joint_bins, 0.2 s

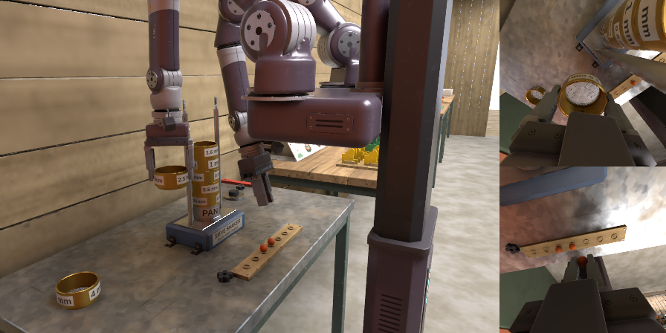R joints -37 43 42 104 69 11 -32, 203 -32 885, -29 0 -96, -2 -100 0, 18. L joints -8 38 15 121 -1 6 -47, 362 150 981, -1 0 -100, -82 -57 0, 81. Torso joints 855. Base. Camera -226 785 1210, 49 -84 -24, -87 -50 -2

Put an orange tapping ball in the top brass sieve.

129 126 80 167 99 122 157 24 128 128 128 128 128 128 128 190 128 128 128 128
